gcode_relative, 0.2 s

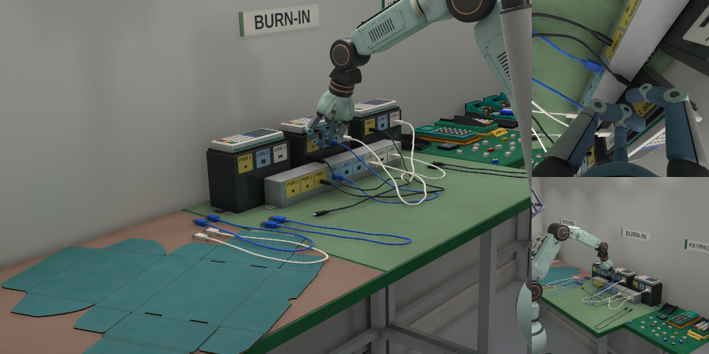R 576 8 912, 34 0 -94, 94 0 34, 22, tips 0 24 106, 14 8 133, -14 8 133. Base. Camera -580 1333 1338, 69 -67 -27, -70 -71 -6

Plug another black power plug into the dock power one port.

G91 G1 X-0.3 Y0.6 Z-1.5 A0.0 B0.0 C-0.5 S24.3
M100 (thumb) 0.0 1.1 -1.5
